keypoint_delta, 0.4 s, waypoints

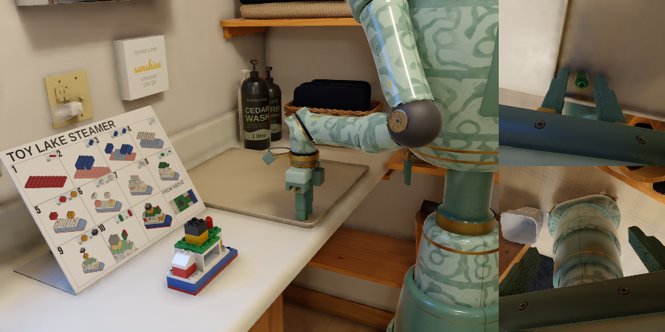R 476 508 1260, 0 100 0, 99 0 12, 110. L 109 498 1054, 0 100 0, 47 0 88, 32. Base. Camera 522, -2 34 94, 100 5 0

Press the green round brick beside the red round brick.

R500500500 L500500500485501472515500528 B500500500
